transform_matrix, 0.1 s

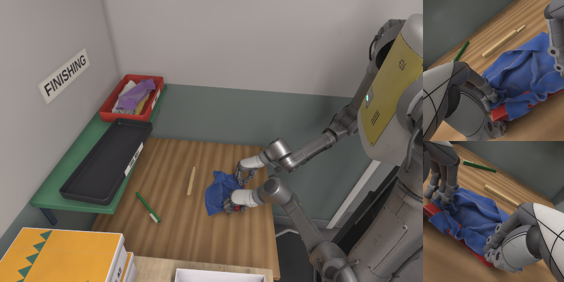R 426 -69 19, 7 16 -98, 96 24 11, 0, tips 18 49 133, 25 57 136, 6 52 134, -11 51 131. L 419 66 19, 8 -6 -100, -99 -12 -7, 25, tips 15 -30 134, 25 -71 135, 6 -71 135, -11 -71 131. Base. Camera 363 647 885, 22 -71 -66, -94 -33 4
right matrix: -0.258 0.964 0.066 0.426 0.956 0.245 0.164 -0.069 0.142 0.106 -0.984 0.019; gripper: 0.000; thumb: 0.018 0.049 0.133; index: 0.025 0.057 0.136; middle: 0.006 0.052 0.134; ring: -0.011 0.051 0.131
left matrix: 0.113 -0.991 0.076 0.419 -0.991 -0.118 -0.060 0.066 0.068 -0.068 -0.995 0.019; gripper: 0.025; thumb: 0.015 -0.030 0.134; index: 0.025 -0.071 0.135; middle: 0.006 -0.071 0.135; ring: -0.011 -0.071 0.131
base: 0.000 0.000 0.000

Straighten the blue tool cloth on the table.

right matrix: -0.258 0.964 0.066 0.426 0.955 0.245 0.165 -0.069 0.142 0.106 -0.984 0.019; thumb: 0.020 0.066 0.125; index: 0.022 0.044 0.130; middle: 0.006 0.049 0.132
left gripper: 0.016; thumb: 0.016 -0.034 0.134; index: 0.025 -0.066 0.135; middle: 0.006 -0.065 0.135; ring: -0.011 -0.066 0.131
